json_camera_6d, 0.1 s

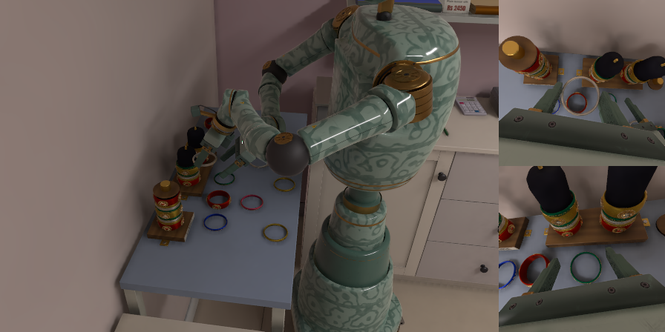R -83 0 1442, -73 56 38, -3 -58 81, 85. L -132 -31 1280, -47 63 62, 30 -55 78, 71. Base. Camera 896, 0 -81 -58
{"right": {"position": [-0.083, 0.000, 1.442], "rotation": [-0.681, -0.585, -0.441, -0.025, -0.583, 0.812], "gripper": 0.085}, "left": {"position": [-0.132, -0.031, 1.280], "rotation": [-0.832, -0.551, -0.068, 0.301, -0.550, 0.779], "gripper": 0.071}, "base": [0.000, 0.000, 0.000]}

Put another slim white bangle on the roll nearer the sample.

{"right": {"position": [-0.083, 0.000, 1.442], "rotation": [-0.683, -0.584, -0.439, -0.024, -0.583, 0.812], "gripper": 0.085}, "left": {"position": [-0.153, -0.069, 1.312], "rotation": [-0.830, -0.553, -0.070, 0.302, -0.552, 0.778], "gripper": 0.061}, "base": [0.000, 0.000, 0.000]}
